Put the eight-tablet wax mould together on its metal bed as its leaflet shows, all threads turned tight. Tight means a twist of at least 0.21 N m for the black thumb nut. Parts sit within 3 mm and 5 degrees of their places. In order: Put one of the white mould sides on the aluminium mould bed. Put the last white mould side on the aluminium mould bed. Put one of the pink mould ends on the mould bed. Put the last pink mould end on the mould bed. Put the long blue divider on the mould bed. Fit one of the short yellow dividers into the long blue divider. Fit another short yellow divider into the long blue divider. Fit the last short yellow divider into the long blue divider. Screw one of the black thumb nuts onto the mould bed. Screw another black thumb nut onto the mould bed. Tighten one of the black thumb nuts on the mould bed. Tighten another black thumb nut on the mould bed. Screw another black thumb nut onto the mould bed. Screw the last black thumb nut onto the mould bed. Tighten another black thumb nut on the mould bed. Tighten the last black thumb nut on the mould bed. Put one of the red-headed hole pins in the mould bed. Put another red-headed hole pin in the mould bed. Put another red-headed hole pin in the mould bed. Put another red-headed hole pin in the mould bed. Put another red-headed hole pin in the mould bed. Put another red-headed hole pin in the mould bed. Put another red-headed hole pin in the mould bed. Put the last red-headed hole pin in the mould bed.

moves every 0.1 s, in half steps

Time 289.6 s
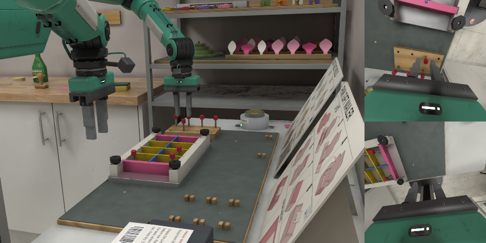C514 R455558458500600501469501405040e446473370 L499578576500600500405500531027e454475642

L499496511
L498498504
hold
hold
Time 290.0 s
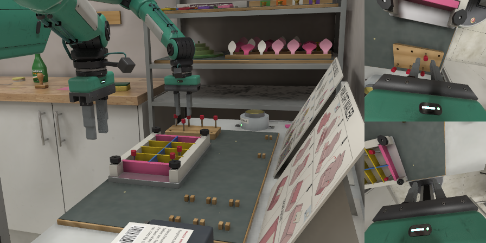C514 R455558458500600501469501405040e446473370 L499578578500600500405500531027e452475643

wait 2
L497496496
hold
L497498496
hold
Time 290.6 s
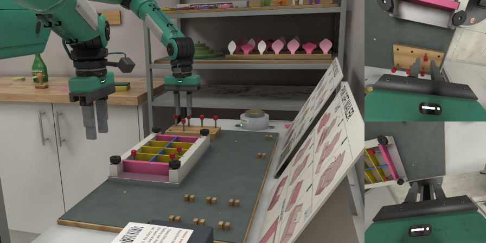C514 R455558458500600501469501405040e447473370 L499577578500600500405500531027e453475643

hold
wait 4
L496512500
L496526500498500499500
L496528498
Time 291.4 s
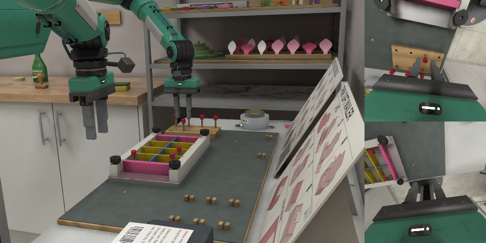C514 R455558458500600501469501405040e447473370 L499581578500600500405500531027e454476642

L498522499
L496510498
hold
L496498500
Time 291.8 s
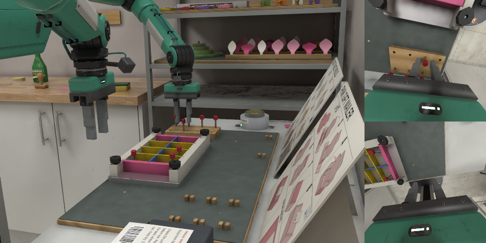C514 R455558458500600501469501405040e447473370 L499584578500600499405500531027e455477641

L498498499500500500483
L498498499
hold
hold
L498496499
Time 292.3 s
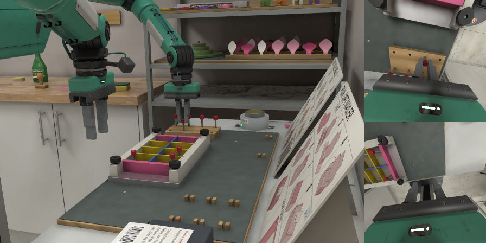C514 R455558458500600501469501405040e447473370 L499584578500600499405500531013e455477641

L498486499
L496470498
L496444495
L494424490
